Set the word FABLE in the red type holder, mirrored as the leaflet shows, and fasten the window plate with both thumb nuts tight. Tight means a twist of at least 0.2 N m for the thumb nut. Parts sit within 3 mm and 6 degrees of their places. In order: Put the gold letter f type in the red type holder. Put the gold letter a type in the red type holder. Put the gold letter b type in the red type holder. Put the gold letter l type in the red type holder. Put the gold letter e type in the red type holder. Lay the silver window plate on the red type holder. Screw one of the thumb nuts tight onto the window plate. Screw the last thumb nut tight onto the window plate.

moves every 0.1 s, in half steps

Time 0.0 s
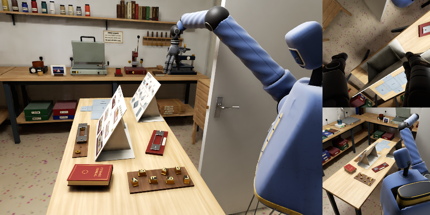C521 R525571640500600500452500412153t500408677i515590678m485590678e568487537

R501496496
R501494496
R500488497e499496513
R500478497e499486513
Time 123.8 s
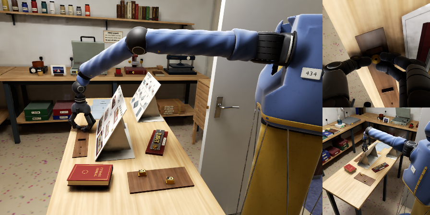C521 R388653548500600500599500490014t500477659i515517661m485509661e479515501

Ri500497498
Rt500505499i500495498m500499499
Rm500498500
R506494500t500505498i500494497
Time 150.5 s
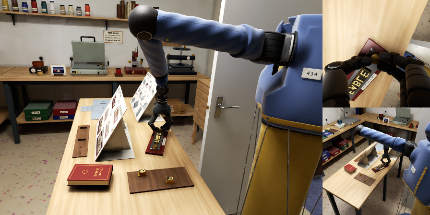C521 R506647547501600500592499538013t500479659i515515660m485513661e486496462

R503498503499536501500t500517490
R503500503499538501500
R503500503500530500500
R501500501500520500500
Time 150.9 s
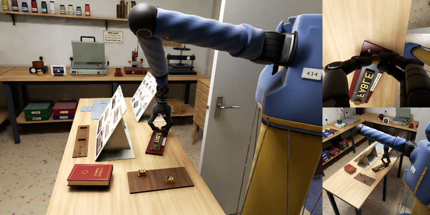C521 R506647547500600500599500514013t500479659i515515661m485513661e486495463

R501500501500516500500
R501498501500498500500
hold
hold
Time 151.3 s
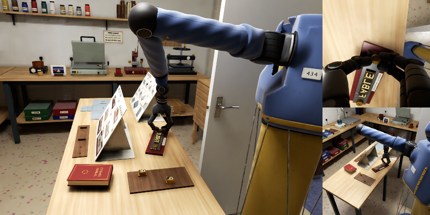C521 R506647547501600500599499512013t500479659i515515661m485513661e486495463

hold
hold
R503498503500510503500
R503500503500520503500
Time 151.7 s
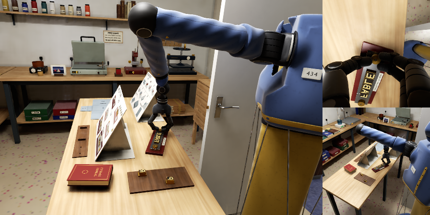C521 R506647547500600500600500506013t500479659i515515661m485513661e486494464

R503500503500520500500
R501500501500518500500
hold
hold
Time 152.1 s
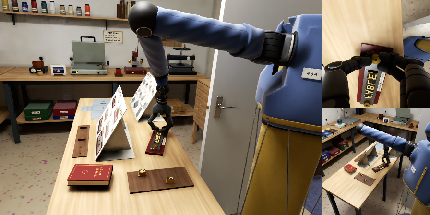C521 R506647547500600500600500497013t500479659i515515661m485513661e486494464

R503498503500498500500t500513493i500487494m500489494
R503496503500494500500t500505498i500495498m500496498
R503496503500494500500t500499500i500501500m500501500
R503492503499496501500t500498500i500502500m500502500
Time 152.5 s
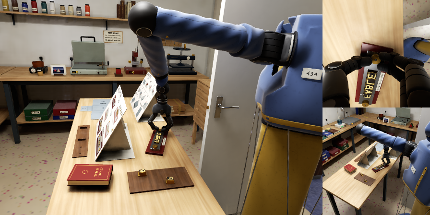C521 R506647547500600500600500501014t500478659i515515661m485513661e486494464

R503484503t500496500i500504500m500504500
R501474501t500495500i500505500m500505500
R503448500503500506500t500489501i500513500m500515500
R504422499506502514500t500486504i500519503m500521503
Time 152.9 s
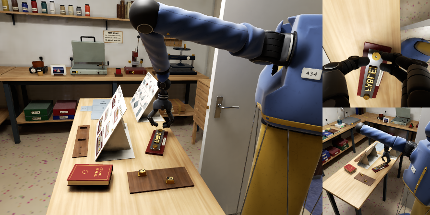C521 R506641547498600501600502501026t500472659i515521661m485520661e487490461

R507410499507504524500t500485511i500521511m500523511
R507412499510506530500t500489510
R507428501508506525500i500508507
R504446501506504520500t500495504
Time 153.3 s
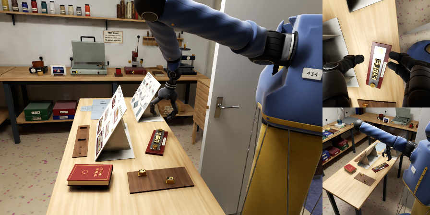C521 R507621547478597508598522497064t500456670i515542672m485543672e492480455

R501466501503502511500t500499501
R501480501500500506500t500498500
R503490503500500503500t500502498
hold
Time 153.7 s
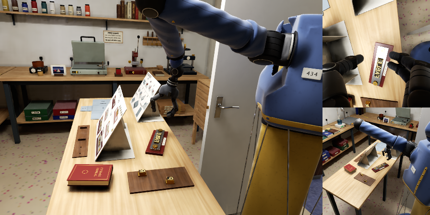C521 R506618547475596509597526497065t500455671i515543672m485543672e493477454

Rt500501499
hold
hold
hold
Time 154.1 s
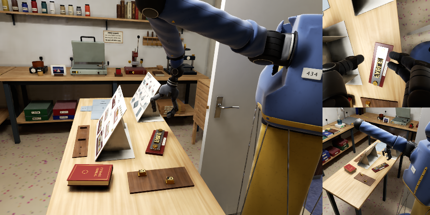C521 R507618547474596509597526497064t500456670i515543672m485543672e493477454

hold
hold
hold
hold
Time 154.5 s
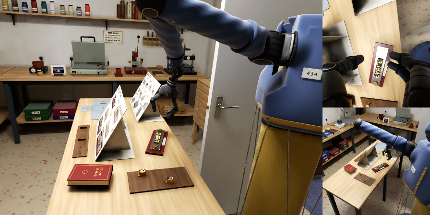C521 R507618547474596509597526497064t500456670i515543672m485543672e493477455

done
